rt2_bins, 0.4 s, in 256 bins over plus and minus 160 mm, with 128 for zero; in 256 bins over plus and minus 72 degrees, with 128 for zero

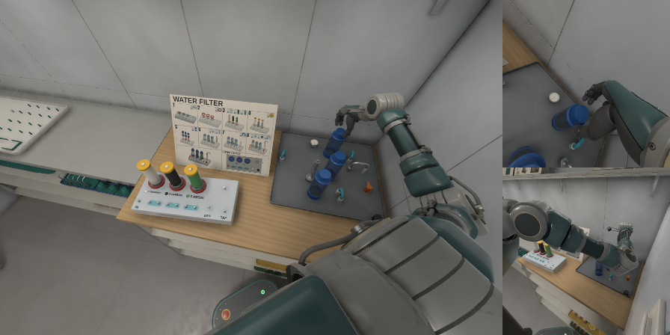R 460 -619 171, 0 -1 -100, 92 -39 0, 52, tips 15 13 124, 24 81 125, 7 80 125, -10 40 66, -21 39 59. Base. Head -27 56. Camera 115 -39 738, 50 -25 -83, -45 -89 0

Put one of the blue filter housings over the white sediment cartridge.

0 128 128 116 128 128 128 115 128 128 128 128 128 128 128 128 128 128 128 128 128 128 128 128 128 128 128 128
